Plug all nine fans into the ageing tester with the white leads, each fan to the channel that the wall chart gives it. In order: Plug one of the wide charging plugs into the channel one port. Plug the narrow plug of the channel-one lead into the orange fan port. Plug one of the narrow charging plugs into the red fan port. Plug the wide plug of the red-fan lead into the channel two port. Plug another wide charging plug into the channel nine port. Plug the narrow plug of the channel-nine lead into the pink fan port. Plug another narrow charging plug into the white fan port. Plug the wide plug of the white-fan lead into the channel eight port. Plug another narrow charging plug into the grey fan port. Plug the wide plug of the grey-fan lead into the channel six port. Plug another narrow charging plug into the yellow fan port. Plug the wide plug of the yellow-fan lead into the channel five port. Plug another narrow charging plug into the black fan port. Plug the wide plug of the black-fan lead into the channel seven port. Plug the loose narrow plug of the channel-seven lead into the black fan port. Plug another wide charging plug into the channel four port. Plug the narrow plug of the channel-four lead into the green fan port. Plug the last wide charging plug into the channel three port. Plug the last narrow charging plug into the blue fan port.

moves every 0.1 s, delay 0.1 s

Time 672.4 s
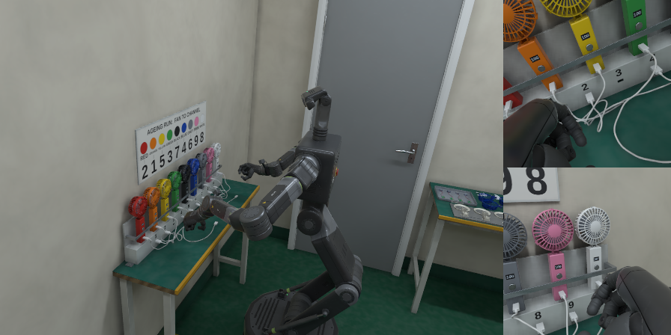C522 R500716740426566490458466584009t517530606i518564608m506543574r490540566l479539559e600671776 L454729614507596527597500474012t518472607i517434608m506456574r490460566l478461560e518666530

B499444500
B500447500
B500453500
B499457500
B500462501
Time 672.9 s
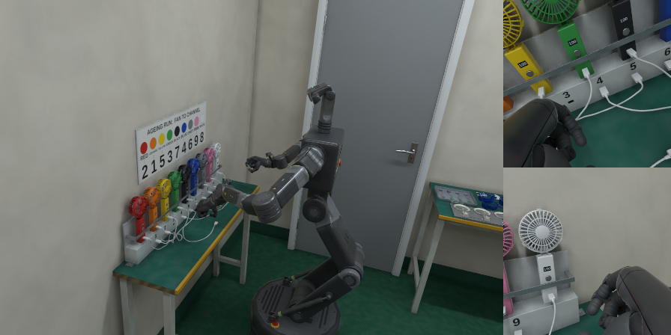C522 R510716769426566490458466584009t517530606i518564608m507543574r490540566l479539559e610671804 L464729642507596527597500474012t518472607i517434608m506456574r490460566l478461560e527666559

B500467501
B500473500
B500479500
B500485500
B500492500
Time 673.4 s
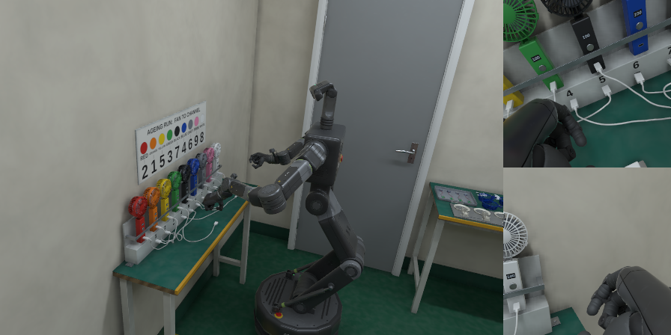C522 R516716785426566490458466584009t517530606i518564608m507543574r490540566l479539559e615671820 L470729658507596527597500474012t518472607i517434608m506456574r490460566l478461560e533666574

hold
hold
hold
hold
hold
